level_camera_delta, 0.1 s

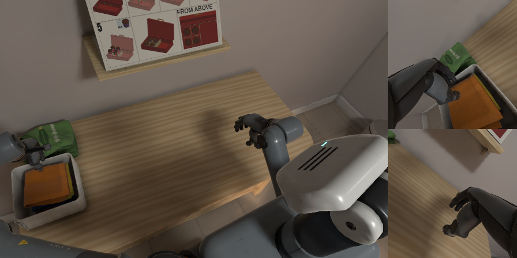R 267 781 543, -6 100 7, -45 -9 89, 49, tips 17 14 123, 27 80 124, 6 80 124, -16 80 121. L -440 821 410, 7 98 -17, 41 -19 -89, 24, tips 17 -27 124, 25 -67 125, 6 -67 125, -14 -67 121. Base. Camera 1757, 8 81 58, 100 -10 0

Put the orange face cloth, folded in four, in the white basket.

R500500500500500500501t500500500i500500500m500500500r500500500 L504484494504500501501t500500500i500500500m500500500r500500500 B500500500
